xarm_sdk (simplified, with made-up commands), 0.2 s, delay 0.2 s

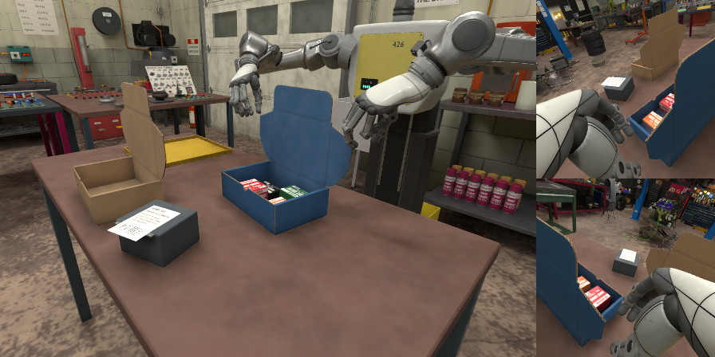R 528 -201 221, -7 34 -94, 97 22 1, 34, tips 14 25 134, 25 76 135, 7 76 135, -11 77 131. L 578 215 221, -15 -31 -94, -89 45 0, 35, tips 14 -25 134, 26 -76 135, 6 -76 135, -11 -43 71. Base. Camera 1142 535 383, -63 -68 -38, -74 68 1
right.set_servo_cartesian([527.8, -201.1, 220.7, 179.5, -20.0, 103.1])
right.set_gripper_position(281)
right.move_thumb(14.5, 25.4, 133.8)
right.move_index(24.8, 75.9, 135.3)
right.move_middle(6.6, 75.9, 134.9)
right.move_ring(-11.2, 77.1, 131.2)
left.set_servo_cartesian([577.8, 214.9, 221.4, -179.7, -19.9, -116.9])
left.set_gripper_position(283)
left.move_thumb(14.4, -25.2, 133.9)
left.move_index(25.8, -76.1, 135.1)
left.move_middle(6.4, -75.7, 135.1)
left.move_ring(-10.7, -43.2, 71.1)
base.move(0.0, 0.0, 0.0)

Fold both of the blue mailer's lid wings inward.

right.set_servo_cartesian([529.3, -163.3, 201.9, 179.6, -20.0, 103.6])
right.set_gripper_position(282)
right.move_thumb(14.3, 25.8, 134.0)
right.move_index(24.7, 76.1, 135.1)
right.move_middle(6.6, 76.0, 134.8)
right.move_ring(-11.3, 77.4, 131.2)
left.set_servo_cartesian([572.9, 175.7, 201.8, -179.7, -19.9, -117.0])
left.move_thumb(14.6, -24.9, 133.9)
left.move_index(25.8, -76.5, 135.2)
left.move_middle(6.4, -75.8, 135.1)
left.move_ring(-10.7, -43.2, 71.2)
base.move(-0.1, 0.1, 0.0)
